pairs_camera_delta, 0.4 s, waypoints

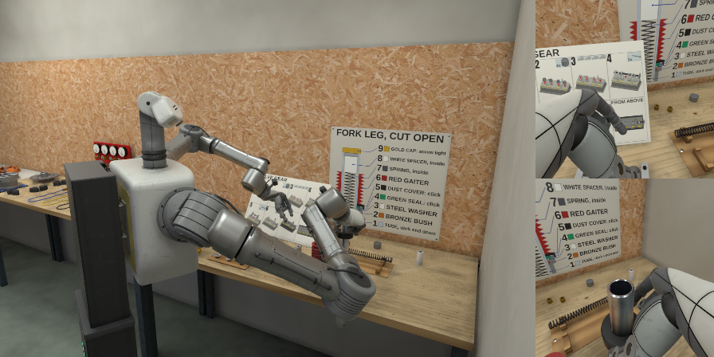R 281 191 1364, -11 66 74, 98 -5 19, 35, tips 13 15 134, 16 84 135, 7 49 68, -11 46 60. L 88 160 1615, 46 89 3, -39 23 -89, 31, tips 13 -18 134, 17 -83 135, 6 -47 80, -11 -44 71. Base. Camera 741, 0 -97 -26

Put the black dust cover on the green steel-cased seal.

R: position x=+0 y=+71 z=+18 rotation rx=+0.1 ry=+0.1 rz=+0.0 grip=-15 thumb thumb_x=-1 thumb_y=+32 thumb_z=-7 index index_x=+3 index_y=-32 index_z=-8 middle middle_x=+0 middle_y=+0 middle_z=+0 ring ring_x=+0 ring_y=+0 ring_z=+0 | L: position x=+0 y=+0 z=+0 thumb thumb_x=+0 thumb_y=+0 thumb_z=+0 middle middle_x=+0 middle_y=+0 middle_z=+0 ring ring_x=+0 ring_y=+0 ring_z=-1 | base forward=+0 left=+0 turn_left=+0.0
